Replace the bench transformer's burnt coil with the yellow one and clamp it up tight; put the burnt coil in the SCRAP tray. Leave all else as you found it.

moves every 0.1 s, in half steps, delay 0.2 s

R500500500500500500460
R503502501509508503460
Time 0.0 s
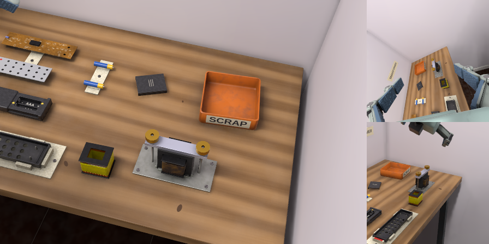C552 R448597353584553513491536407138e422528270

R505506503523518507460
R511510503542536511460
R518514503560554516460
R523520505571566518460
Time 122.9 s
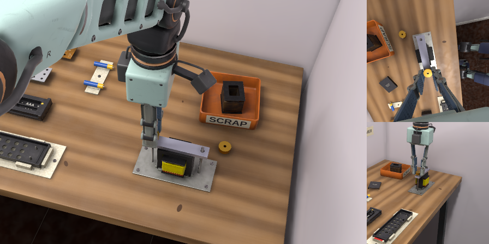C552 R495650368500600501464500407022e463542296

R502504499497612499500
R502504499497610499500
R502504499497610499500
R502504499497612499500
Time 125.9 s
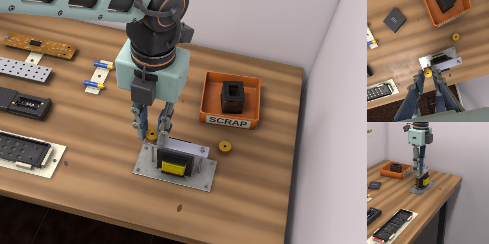C552 R495650368499600501596501472022e439543312

hold
R500500500499482498500
R502502499497438499500
R504502499498404501500
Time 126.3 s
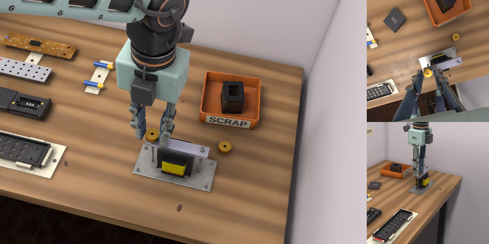C552 R495650368499600501597501474030e439543312

R504500499501392502500
R500500500501388502500
R498500501501390502500
R500500500501388502500
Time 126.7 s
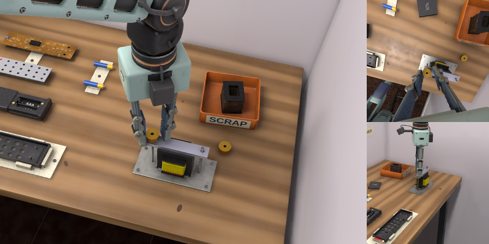C552 R495650367500600500590500544030e443542309

R502500499500388500500
R500500500500390500500
R498500501501388502500
R500500500501388502500
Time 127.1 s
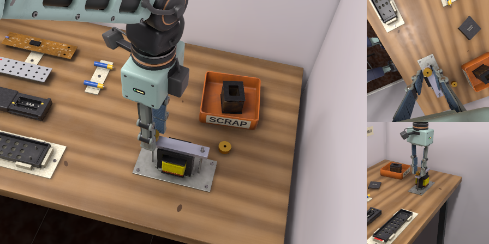C552 R495651368501600500517500599030e448541305

R500500500501388502500
R498500501501390502500
R500500500501390502500
R500500500500390500500
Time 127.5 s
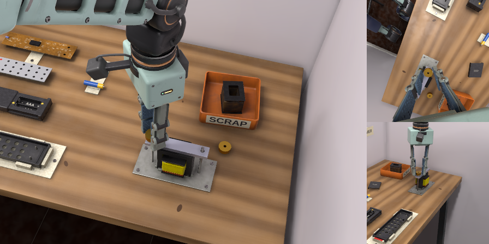C552 R495650368500600500437500578030e452541302

R500500500500390500500
R498500501501388502500
R500500500501388502500
R500500500500388500500
